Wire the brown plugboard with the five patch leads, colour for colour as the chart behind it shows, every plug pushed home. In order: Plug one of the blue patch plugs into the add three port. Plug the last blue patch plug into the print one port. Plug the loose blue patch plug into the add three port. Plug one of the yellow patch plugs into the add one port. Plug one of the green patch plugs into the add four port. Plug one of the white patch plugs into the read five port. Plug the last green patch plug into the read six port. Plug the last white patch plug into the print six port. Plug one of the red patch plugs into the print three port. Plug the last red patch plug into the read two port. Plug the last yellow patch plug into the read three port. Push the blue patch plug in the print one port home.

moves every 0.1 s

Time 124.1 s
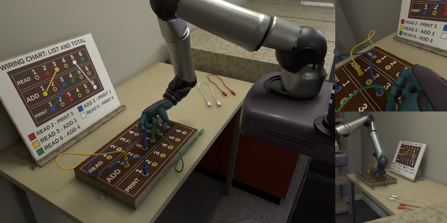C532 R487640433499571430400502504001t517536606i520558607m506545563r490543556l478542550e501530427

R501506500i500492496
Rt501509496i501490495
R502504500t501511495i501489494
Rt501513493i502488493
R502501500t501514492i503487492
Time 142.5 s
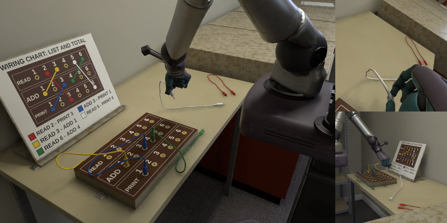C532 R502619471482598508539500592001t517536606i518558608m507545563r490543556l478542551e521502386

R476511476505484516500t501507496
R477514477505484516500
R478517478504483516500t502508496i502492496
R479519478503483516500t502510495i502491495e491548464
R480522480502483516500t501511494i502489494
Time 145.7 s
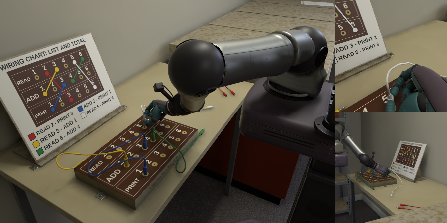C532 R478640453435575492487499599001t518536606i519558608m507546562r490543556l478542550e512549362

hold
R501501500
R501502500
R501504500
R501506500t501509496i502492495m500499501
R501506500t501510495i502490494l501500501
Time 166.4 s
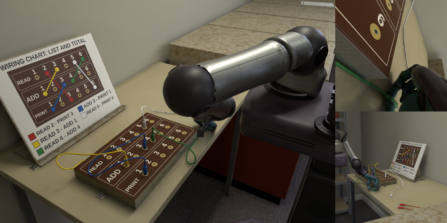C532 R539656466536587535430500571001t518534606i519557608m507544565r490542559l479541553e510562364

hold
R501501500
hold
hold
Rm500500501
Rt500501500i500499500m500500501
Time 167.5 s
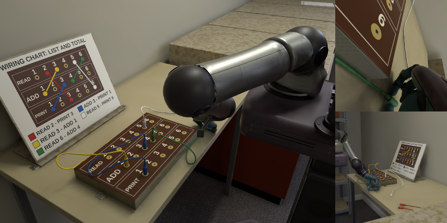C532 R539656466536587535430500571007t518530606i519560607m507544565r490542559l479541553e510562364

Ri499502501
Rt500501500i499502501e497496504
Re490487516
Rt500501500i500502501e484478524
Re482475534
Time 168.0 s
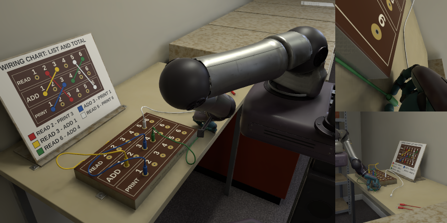C532 R539656466536587535430500571008t518530606i518562608m507544565r490542559l479541553e507558368

Re482473538
Re483473541
Re485473543
R501500501501499499500e491483528
R501499500503499497500e499493505
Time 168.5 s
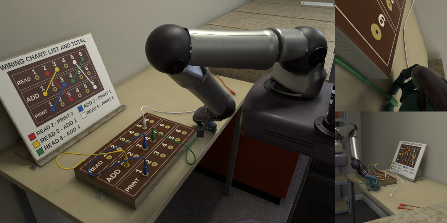C532 R539656466536586536430500571008t518530606i518563608m507544565r490542559l479541553e500547385

R501499500507498493500
R500499499511497489500i500501501
R500500499515496486500
R500501498516495485500i500499500
R500502498512496489500e544542438
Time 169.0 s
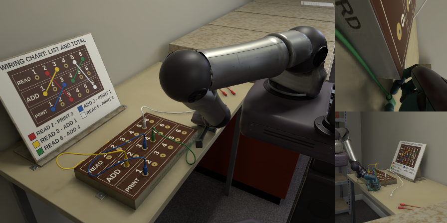C532 R539655466545575549427500568009t518530606i518563609m507544565r490542559l479541553e511558363

R500503499
hold
Ri500499500
R501503500500500500500i500499500
Rt501500500
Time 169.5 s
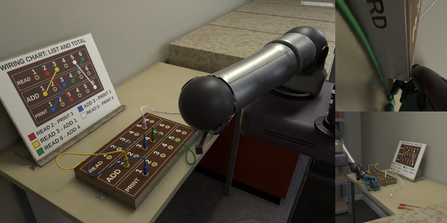C532 R539655466549567556425500566008t517530606i518562608m507544565r490542559l479541553e517564355

R501502500
Rt501502501i501497500m500500506r500499505l500499504
R501504501t500505500i500495500m500500510r500499507l500498507
R501507501e497503503
R501508500i501495500e496502504
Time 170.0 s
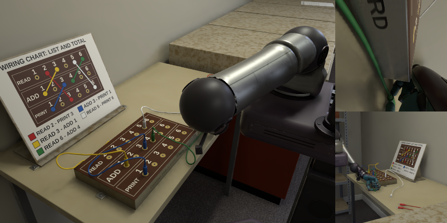C532 R539655466549567556425499566004t517533606i518560608m507543572r490540564l478539558e517564355

Rt501502500e498503503
Rt501497500i500500501
Rt501504498i501494498m500500498r500500499l501501498
Rt502510495i502489495m500500497r500500497
R501507499t503514493i503485492m500500497l501500497
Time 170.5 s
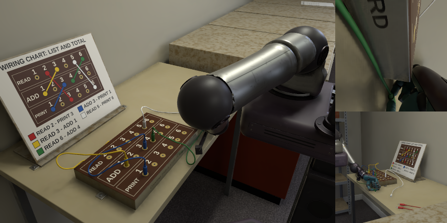C532 R539656467549567556425499566001t517536605i518560606m507544573r490541564l479539558e516564356

R501505499m500500497r500500497l500500497
R501503499m500500497r500500497
R501499499m500500497l500500498
R501495499m500500497r500500497l501501498
R501488500t502513493i503485492m500500497l501501498
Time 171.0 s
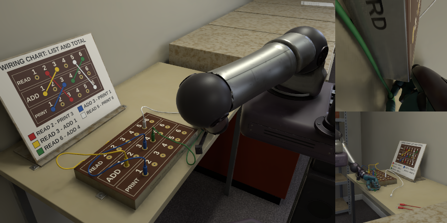C532 R539655466549567555425500566000t518536605i519559607m507544568r491541560l479540555e516562356

R501480501t501511494i502488494m500500497r499501497l500501498
R500472501498499502500t500506496i502492496m500500497l500500498
R498467501495497505500t499505497i501493497m500500497r500501498l500500498
R497464502490494508500t500505497m500501498l500501498
R495463503486491510500t500506497r500501499
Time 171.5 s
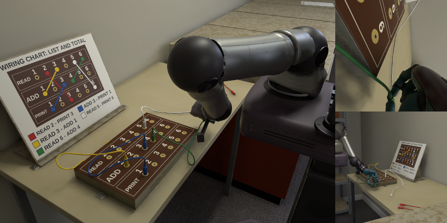C532 R538643466544572554423500564001t518535606i518558608m507544563r490542557l479541551e510544365

R492464503483490512500t501508496i502492496r499501499e485415587
R488465502482490513500t501510495i502491495r499501499e502415588
R484468502482490513500t501511494i502489494
R480471502481489512500t501513493i502488492r500501500
R476475502481489511500t501514492i502486491
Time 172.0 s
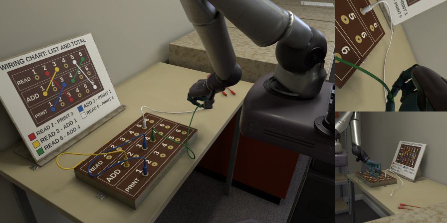C532 R532631466525588540415500553001t518535606i518558608m507545563r490543556l478542551e512509401

R472479503480489511500i503486491
R469484504480490510500t502516491i502485490
R468489505480489509500
R466493505480489509500
R466496505480489508500e524492548
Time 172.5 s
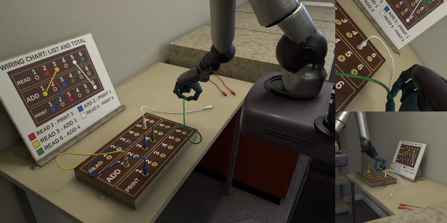C532 R516624466505599512407500536001t518536606i518558608m507545563r490543556l478542551e530490426

R465499504479490507500e516500544
R465501504479489507500e508508541
R465504504478489506500e501515539
R465506504478489505500
R465509504478490504500
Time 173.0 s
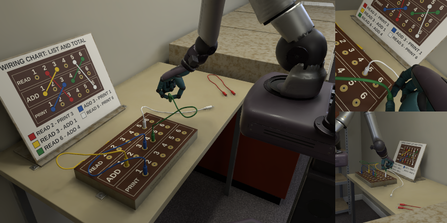C532 R500625467496598481402500521001t518536606i518558608m507545563r490543556l478542551e534493443

R466511503478490504500
R468515503478490503500i503485491
R471519503478490502500t501512493i503488493m500500499
R477521503479490502500t500509495i502491495r500500499
R485522502479490501500t500507496i498492496
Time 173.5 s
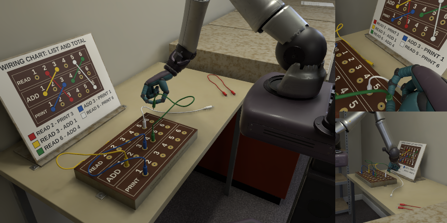C532 R487630467497588452400501507000t518536606i524557608m507545563r490543556l478542551e526510458

R492518502482491501500i496493496
R497513501485493500500
R499507501491496500500t502508496
R501503500
hold
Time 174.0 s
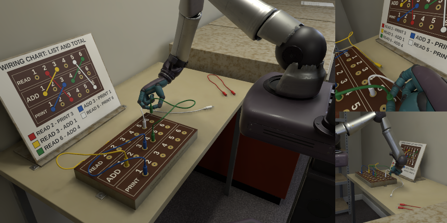C532 R484636468503574433400500496001t517535606i518558608m507545562r490543555l478542551e523523466

hold
hold
hold
hold
hold
hold
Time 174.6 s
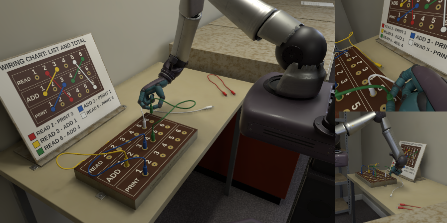C532 R484636468503574433400500496001t517535606i518558608m507545562r490543555l478542551e523523466

R501501497498500502500
R501503494496500503500
R502505490495500503500
R502505487495500503500
R502504488496500502500
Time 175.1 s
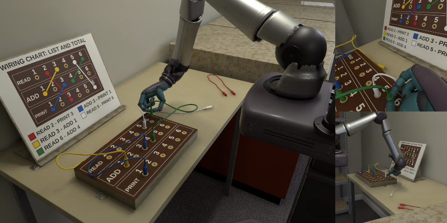C532 R484638464500570429400496496001t517535606i518558608m507545562r490543555l478542551e523526468

R501503491
R501502496
R501503498
R501504499
R501504499
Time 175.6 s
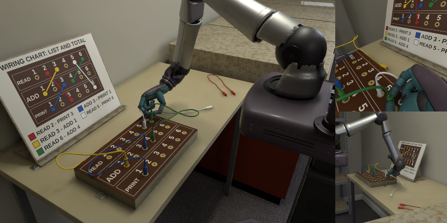C532 R484639462500570428400496496001t517535606i518558608m507545562r490543555l478542551e523527468

R501503499
hold
hold
hold
R501500501
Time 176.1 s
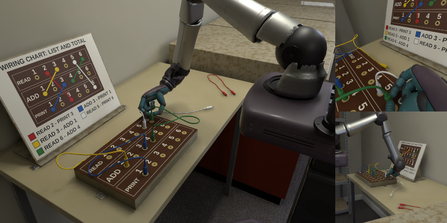C532 R484640462500570428400496496000t518536606i518557608m507545562r490543555l478542551e523528469

R501501503
R501504503i501494497
R501506501t500505498i501495498m500500501r500500501
Rt499500503i500498502m499499512r500497511l501497509
Rt499501503
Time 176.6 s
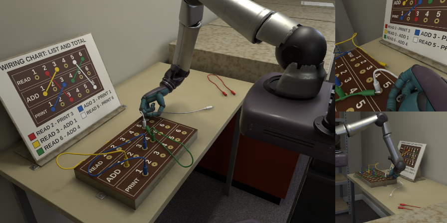C532 R484642463500570428400496496000t518540606i519552607m506543569r490540562l479539556e523530469

R501500500t499503502i500497501l500499507
Rt500505500i501495499
Rt501505499i501495498m500500501
Rt501506499
Rt501502498i500498498
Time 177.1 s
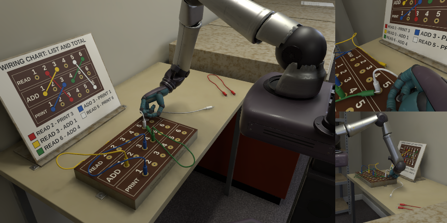C532 R484642463500570428400496496000t517542608i519552609m506543574r490540566l478539560e523530469

Rt501499498i500501498
R501501499t500493500i499507499
Rt500490499i498511499
R501500499501500500500t500491500
R501496498504500498500
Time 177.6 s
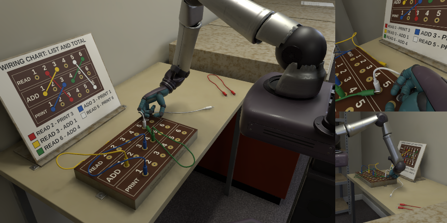C532 R484642463500570429400496496007t517532607i518563608m506543574r490540566l478539560e523530469

R501493495507500496500i500502500
R501493495506500496500t500499500
R501496497504500498500
hold
hold
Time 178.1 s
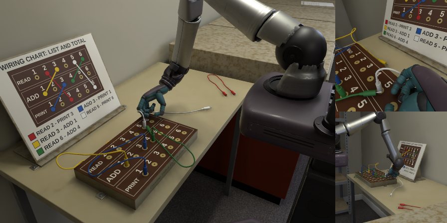C532 R485641462503574433400500496008t517530607i518564608m506543574r490540566l478539560e522525465

hold
R500496499t500501500i500499500
R500492499
R500486499504499500500
R501481498509498501500
R500476497515496501500
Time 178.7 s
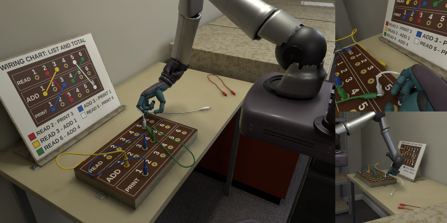C532 R485637462503577436400500495007t518531607i518563608m506543574r490540566l478539560e522520463

R501474496519495502500
R500473495522495502500
R501474494522495502500
R500474493522495502500
R501474493522494503500
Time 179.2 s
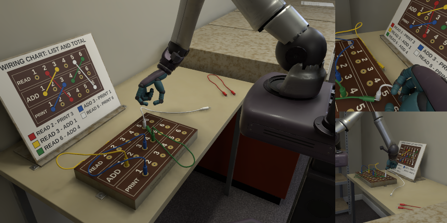C532 R484627461505593463401500488007t518531607i518563608m506543574r490540566l478539560e526503448

R500475492522494504500
R500476490522494504500
R499478487522495504500
R499480484522495504500
R498487480522495505500
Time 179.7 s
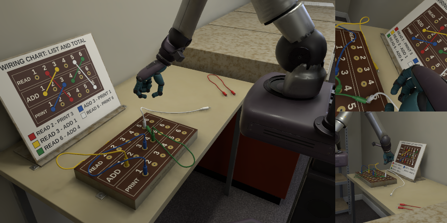C532 R483617458501600496402500480007t518531607i518563608m506543574r490540566l478539560e534489434

R498496477522494505500
R499507479521494506500
R501516482521494506500
R502522487522495506500
R502524491522495507500
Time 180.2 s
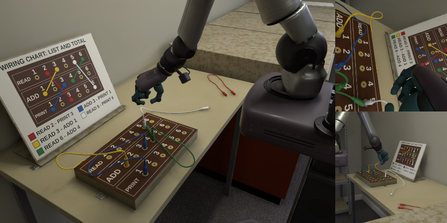C532 R482620450491596527404500471007t518531607i518563608m506543574r490540566l478539560e531488420

R502524494522495507500
R502523496522495508500e459542447
R502523498518496507500e464543454
R502522499514497505500e470541465
R502520500
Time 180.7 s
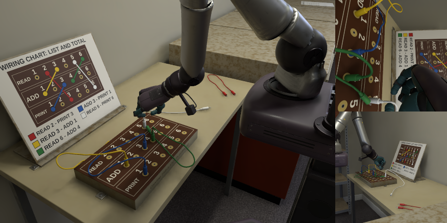C532 R482630449480583552406500465007t518531607i518563608m506543574r490540566l478539560e515505401

R501516500504499502500
R501511500501500501500
R501507500
hold
hold
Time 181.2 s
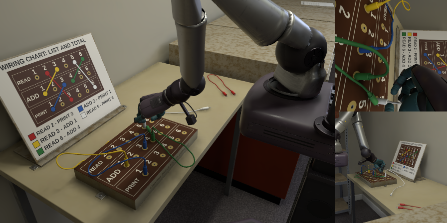C532 R482635449479581555407500464007t518531607i518563608m506543574r490540566l478539560e510511399

hold
R502505500
R502511501
R502517501
R502519500
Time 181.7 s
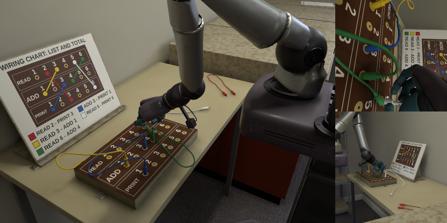C532 R482639449479581555407500464007t518531607i518563608m506543574r490540566l478539560e508515399

R502519500
R502517500
R501513500
R501510500
hold
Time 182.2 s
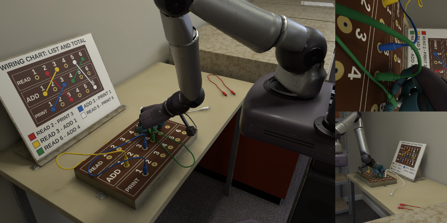C532 R482646449479581555407500464007t517531606i518563608m506543574r490540566l478539560e504522399

hold
hold
R501504500t500504500i500495500
R501506500
hold
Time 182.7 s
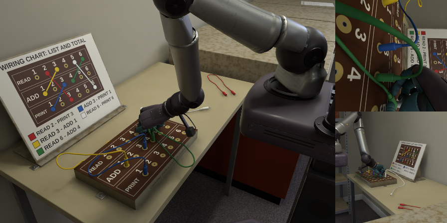C532 R482646449478581555407499464003t516534606i518561607m506543574r490540566l478539560e504523399

Rt501497500i500496501
hold
Ri500496501
Ri500496501
hold
R505503501
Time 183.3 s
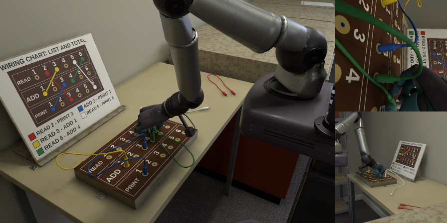C532 R481646449478581555407499464005t517532606i518559607m506543574r490540566l478539560e504523399

R506501501t501505499i501496499m500500499r500500499l500500499
R506499501t502511495i502490495m500500497r500500497l501500497
R504497501t502516492i503486492m500500497
R503492501m500500497r500500497l501501497
R502488501t501511495i502490495m500500497r500500497
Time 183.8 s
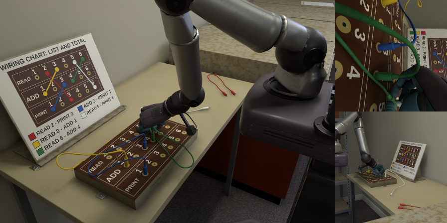C532 R483645449479581555407500464001t518534606i519557607m506543570r490540563l479540556e504522399

R503484501t500506497i501494497m500500497r500500497l500500498
R503482502499500500500m500500497r500500497l500500498
R503480503496501498500m500500497r500500497l500500498
R502479504491502497500m500500497r500501497l500501498
R502479505485504495500
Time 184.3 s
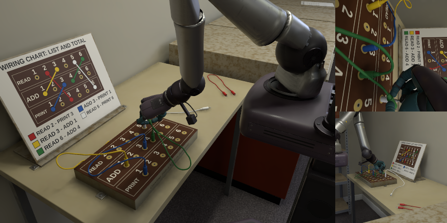C532 R483637449482585550406500465001t517534606i519557607m506543565r490540558l479541553e509512403

R502479506481505493500m500501498r500501498l500501498
R501479508479506493500t501508496i502492496m500501498r500501499
R501479508478506493500t501510495i502490495r500501499l500501499
R502479510477506493500t501511494i502489494m500501499r499501499e535472551
R502480511477506493500t502513493i502488493r499501499
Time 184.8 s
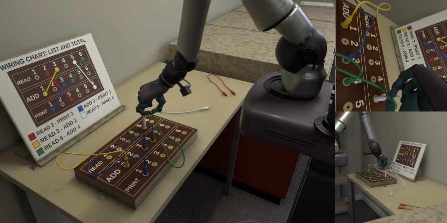C532 R484629451494598521403500474001t517534606i519557608m506545563r490542556l478542551e523496423

R502481514477506494500t502515492i503486492r500502499
R501483515477506495500t502516491i503485491
R501486518477506495500
R502491519476506495500i503485490
R502497521476506495500t501515491i502487491
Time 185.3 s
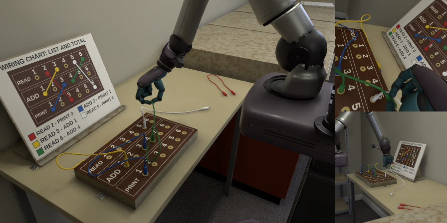C532 R484623458502599487401500483001t517534606i519556608m506545563r490543556l478542551e532492440

R502501522476506496500t501511494i501490494l500500499
R502506522476506496500t501507496i500493496m500500499
R502510520476506497500
R501514517476506497500
R501516514477507498500
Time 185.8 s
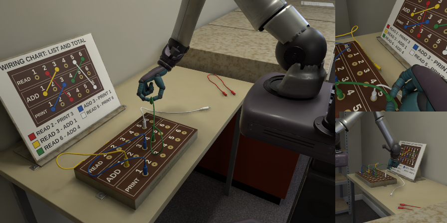C532 R484626465504588453400500492002t517534606i518557608m506545562r490544556l478542550e528504454

R501518510477507499500
R502519508477507500500
R502518506476506500500
R502515504477506500500
R501511502481505500500
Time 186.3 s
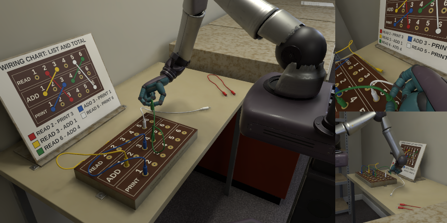C532 R484633467499566425400500501002t517534606i518557608m506545562r490544556l478542550e526522468

R501507501486504501500
hold
R501501500
R501500499499500500500
hold
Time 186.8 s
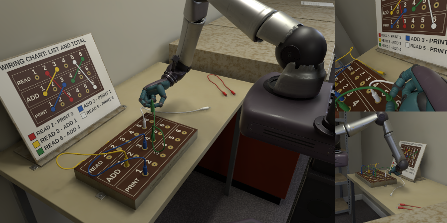C532 R484634467497559419400500504002t517534606i518557608m506545562r490544556l478542550e527528473

hold
R501501498
R501504495500500501500t501506497i502494496m500500501
R500506492
R500507490i501494496
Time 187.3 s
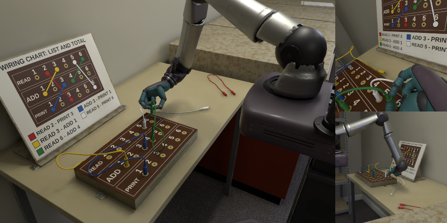C532 R484636465496559419400499504002t517534606i520556608m506545563r490544556l478542550e527529473

R500507489t501505498i500495497
R501506488
R501504490t501506497
R501502493
R501502497
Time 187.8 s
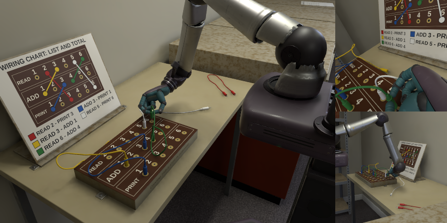C532 R484638461496559419400499504002t518534606i519557608m506545563r490544556l478542550e526530472

R501503498
R500504499
R500504499
R501503500
R501501500
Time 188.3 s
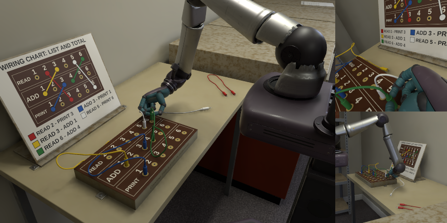C532 R484639461496558419400499504002t518534606i519557608m506545563r490544556l478542550e525531473

hold
hold
R501500501t500505498i500495498l501500501
R501500502i500496498m500500501r500499501
R501500503t500504498
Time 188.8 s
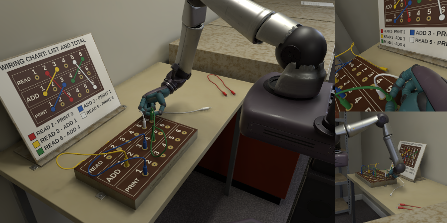C532 R484639462496559419400499504002t518534606i518557608m506545563r490543556l478542551e525531473

R501500503i501496498m500499502r500499502l500499501
Rt500505498
Rt500504498
R501500500t500503499i500497499l501500501
Rm500500501r500500501
Rm500500502l501500502
Rt500504498i501496498
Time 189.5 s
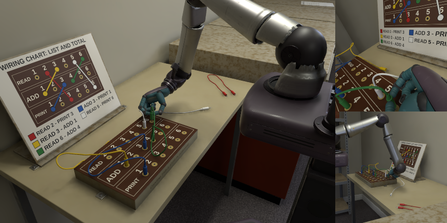C532 R484640462496559419400499504001t518534606i518557608m506544566r490542559l479541553e526532473

R501501500t500505498m500501500l500500501
R501502500i501495498m500500499r499500499l500500499
R501504499m500500498
R501506499r500500498
Rt500506497i501495497r500501498l500501499
